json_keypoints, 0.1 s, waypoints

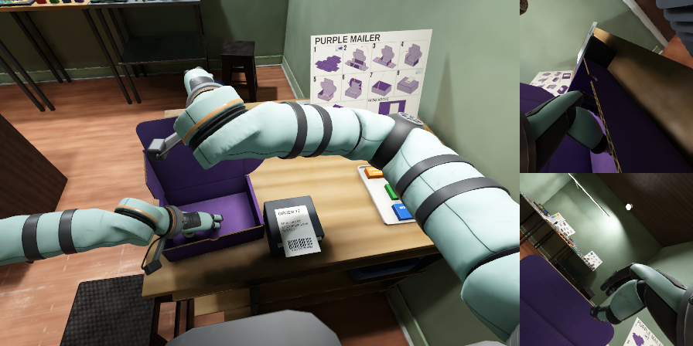R 498 27 1128, 57 6 -82, 82 9 57, 30, tips 13 19 104, 17 61 106, 3 61 105. L 392 71 836, 25 2 -97, -19 98 -2, 44, tips 12 -10 105, 17 -66 105, 3 -68 105. Base. Head -10 46. Camera 121 -13 1387, 61 -12 -78, -17 -99 2
{"right": {"points": [429.4, 19.2, 1226.6, 477.3, 24.3, 1113.9, 517.9, 28.8, 1142.3], "thumb": [12.7, 18.5, 104.1], "index": [17.4, 60.9, 105.9], "middle": [3.3, 61.0, 105.0]}, "left": {"points": [361.7, 68.4, 951.9, 385.6, 102.8, 835.0, 397.5, 39.9, 836.5], "thumb": [11.9, -10.3, 104.6], "index": [17.3, -66.4, 105.3], "middle": [3.1, -67.5, 105.2]}, "base": [0.0, 0.0, 0.000], "head": [-0.173, 0.802]}

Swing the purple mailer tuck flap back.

{"right": {"points": [430.3, 19.7, 1226.2, 477.6, 24.9, 1113.2, 518.6, 29.4, 1141.7], "thumb": [12.8, 17.8, 104.1], "index": [17.4, 60.0, 104.9], "middle": [3.3, 61.2, 105.6]}, "left": {"points": [362.9, 69.0, 942.8, 385.6, 104.0, 825.8, 397.7, 41.4, 826.8], "thumb": [15.4, -13.2, 104.6], "index": [20.3, -70.4, 106.3], "middle": [3.1, -67.8, 105.2]}, "base": [0.0, -0.2, -0.001], "head": [-0.175, 0.798]}
